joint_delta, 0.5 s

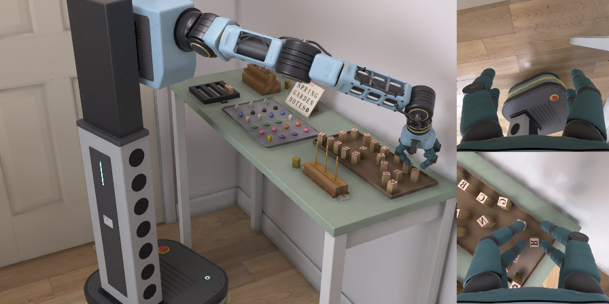R joints 40 89 -70 37 144 -66 8, 338 -740 888, 45 13 -88, 27 -96 0, 24, tips 19 -20 131, 19 20 131, -19 20 131, -19 -20 131. L joints 15 48 -102 63 -155 14 45, 145 377 465, 0 0 -100, 87 -49 0, 112, tips 19 66 131, 19 -66 131, -19 -66 131, -19 66 131. Torso joints 695. Base. Camera -977 -1303 1626, 64 61 -47, 69 -73 -1

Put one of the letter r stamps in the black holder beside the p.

R486469494461523506473500m500500500r500500500 B500500500
